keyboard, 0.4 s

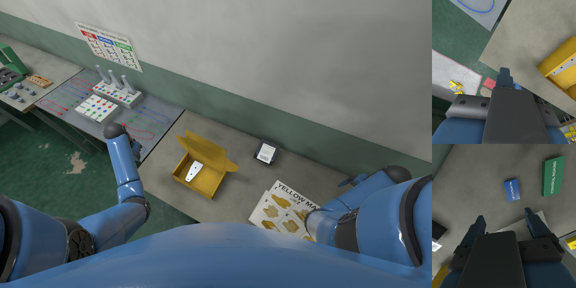R 613 771 202, 0 100 0, 54 0 -84, 88. L -398 764 380, -1 100 0, 100 1 -4, 0. Base. Camera 944, 0 86 52, 100 0 0

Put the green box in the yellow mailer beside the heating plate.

B -7 -11 0.0
